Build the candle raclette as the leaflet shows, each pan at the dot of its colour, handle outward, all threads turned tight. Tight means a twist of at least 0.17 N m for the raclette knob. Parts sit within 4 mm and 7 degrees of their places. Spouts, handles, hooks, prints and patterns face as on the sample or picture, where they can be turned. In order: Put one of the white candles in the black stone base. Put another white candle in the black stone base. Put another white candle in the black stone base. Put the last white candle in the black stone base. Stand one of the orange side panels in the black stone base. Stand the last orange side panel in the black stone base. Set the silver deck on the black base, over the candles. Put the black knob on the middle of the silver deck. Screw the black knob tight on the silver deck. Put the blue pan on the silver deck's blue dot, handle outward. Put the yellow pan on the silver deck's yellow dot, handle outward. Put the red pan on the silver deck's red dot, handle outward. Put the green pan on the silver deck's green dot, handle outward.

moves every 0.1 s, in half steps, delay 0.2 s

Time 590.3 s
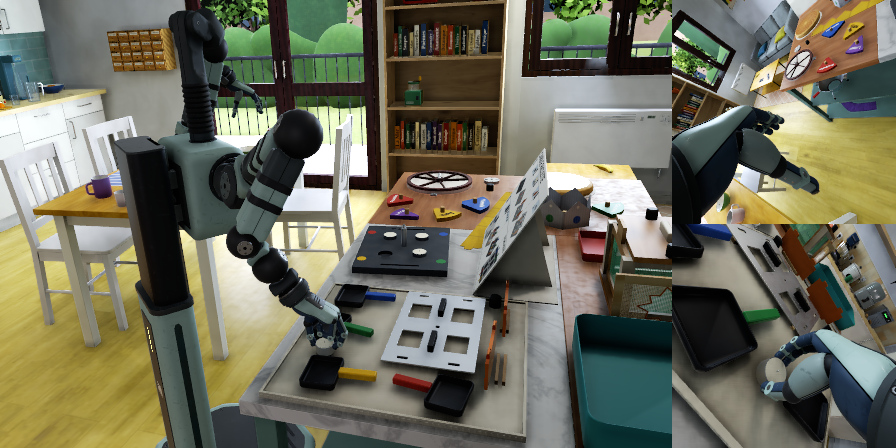C521 R487659496500600500599500484032t513514605i520559605m505559605r492534551e480554504 L420580728500600501414500448081t513510603i518411604m503411605r489410602e411523658

R569454505500522500500r500501498
R591462516500526500500m500492498
R598470530500526500500t501515497m500492497r500501499
R597476544500524500500t501516497r500501499
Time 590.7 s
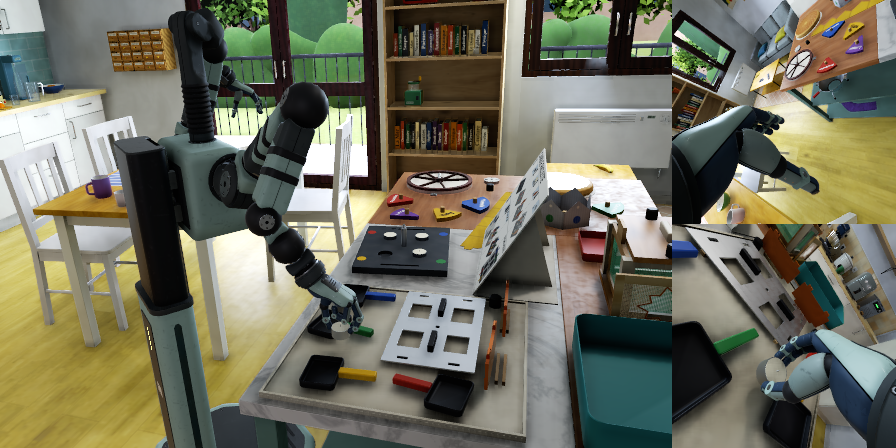C521 R495650497500600500597500474032t513514604i520559605m505559605r492534549e483543517 L420580728500600501414500448081t513510603i518411604m503411605r489410602e411523658

R589482559500520500500i499492498
R580490573500514498500r500501499
R570494583t501517497
R560496591m500491497
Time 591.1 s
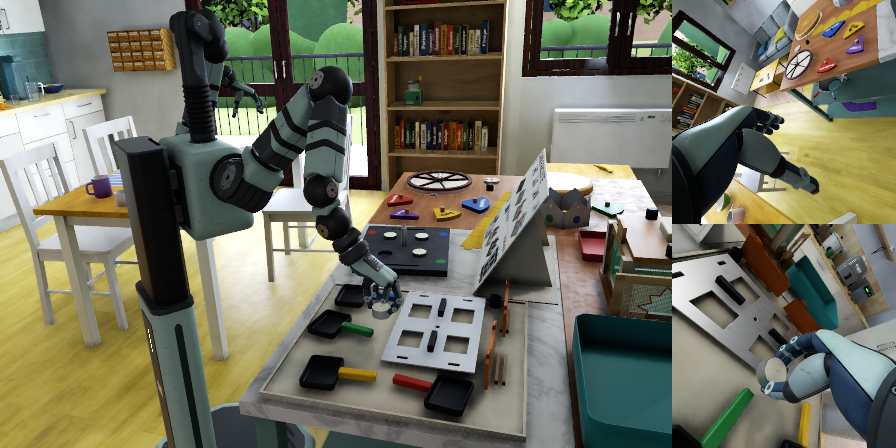C521 R518645508499600499590501457032t513514604i520559605m505559605r492535547e495540546 L420580728500600501414500448081t513510603i518411604m503411605r489410602e411523658

R550498595500496500500e495524624
R543500600500490500500e483524611
R535500602502484498500e472520596
R528500605502480498500e465518584
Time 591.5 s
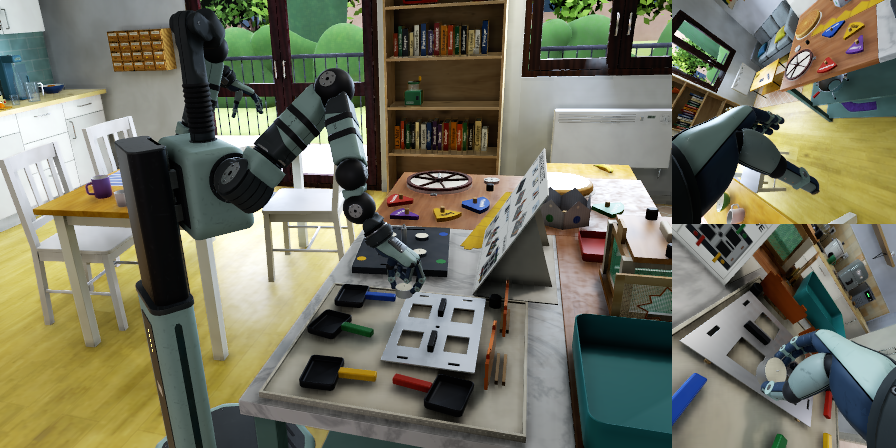C521 R530645526499600499590500457032t513514605i520559605m506559605r492536547e496544575 L420580728500600501414500448081t513510603i518411604m503411605r489410602e411523658

R519502607500478500500e458508568
R513506607500474500500e458490542
R507506608502472500500e462478516
R499506606502470500500e465474502
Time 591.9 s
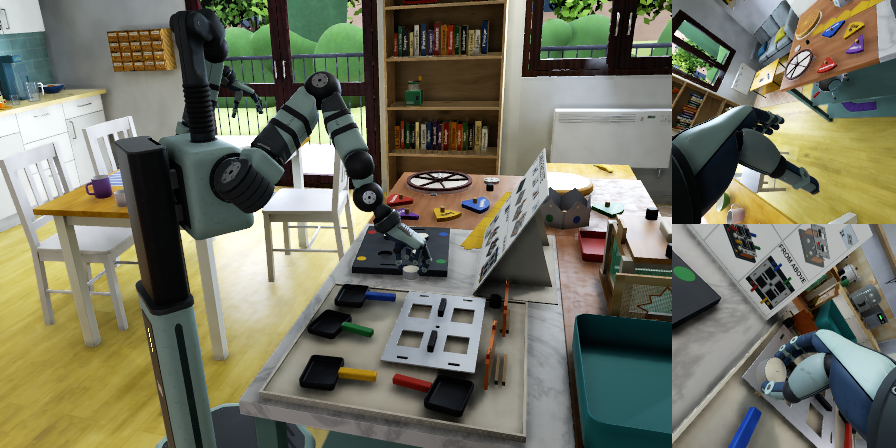C521 R537646552499600499596500473032t513514605i520559605m506559605r492536547e488547594 L420580728500600501414500448081t513510603i518411604m503411605r489410602e411523658

R493508605500470498500e470474495
R487508606500468498500e479476491
R480508606502466500500e487480487
R473512605502466500500e496484483
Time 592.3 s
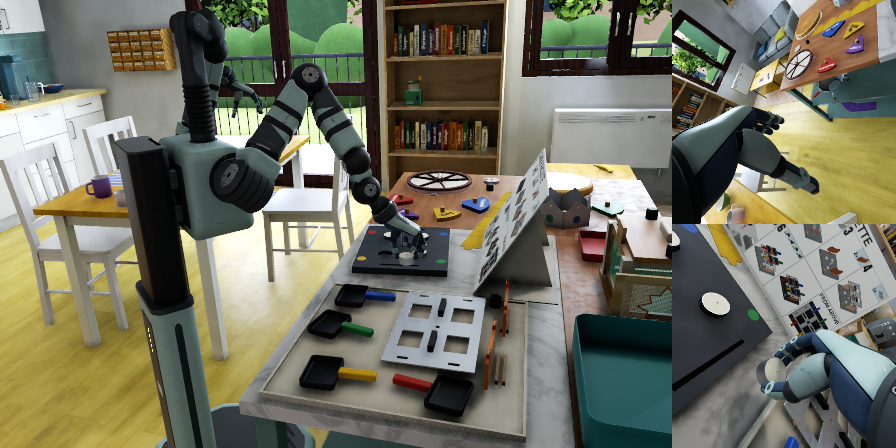C521 R536648573500600499600500492032t513514605i520559605m506559605r492536547e480542595 L420580728500600500414500448081t513510603i518411604m503411605r489410602e411523658

R468514599502466500500e504490480
R466512589500468500500e507496487
R468514569500474500500e506504501
R476516544502484500500e514510501
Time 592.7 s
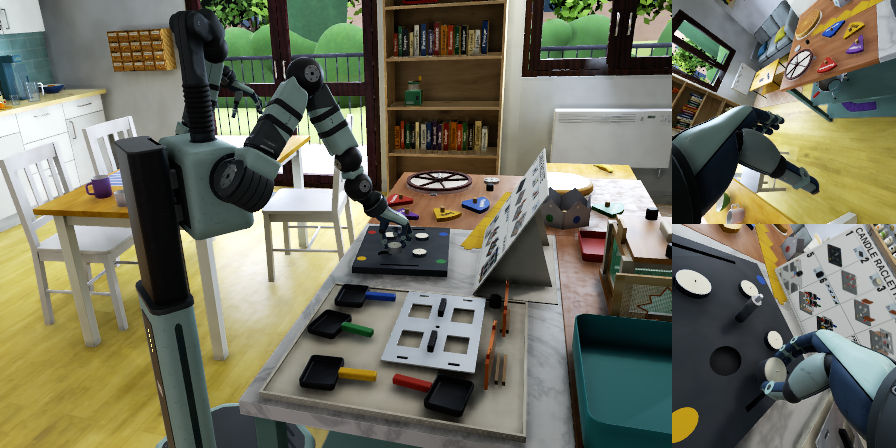C521 R530651598499600500598501521032t513514605i520559605m506559605r492536547e479538592 L420580728500600500414500448081t513510603i518411604m503411605r489410602e411523658

R487514524502492500500e520510494
R494508507e513506495
Re504504499
hold
